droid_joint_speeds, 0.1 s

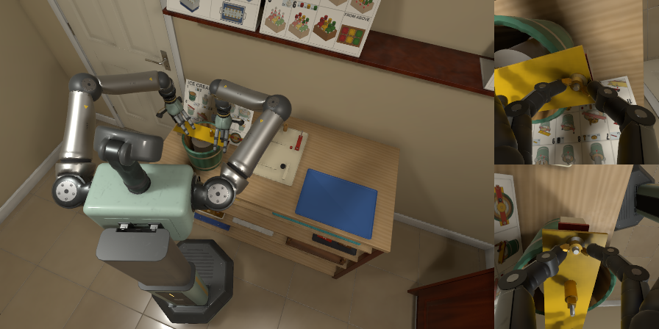R joints 120 38 -121 106 -75 26 -17, 499 -222 253, -12 2 -99, -98 16 12, 22, tips 0 -20 145, 23 102 129, 0 19 147, -23 102 129. L joints 121 3 -131 80 -51 41 39, 586 13 252, -6 -8 -99, 66 75 -10, 22, tips 0 21 145, 23 -94 136, 0 -19 147, -23 -88 140. Torso joints 840. Base. Camera -328 -308 1327, 53 -2 -85, 1 -100 3

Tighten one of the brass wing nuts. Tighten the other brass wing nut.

[0.05, -0.08, -0.07, 0.00, 0.01, 0.03, -0.84, 0.92, 0.000, -0.015, 0.000, 0.000, 0.000, 0.000, 0.000, 0.014, -0.001, 0.000, 0.000, 0.000, -0.09, 0.14, 0.24, 0.06, -0.23, -0.22, 0.76, 0.95, 0.000, 0.029, 0.005, 0.000, -0.029, -0.022, 0.000, -0.038, 0.009, 0.000, -0.048, -0.032, 0.000, 0.000, 0.000, 0.00]
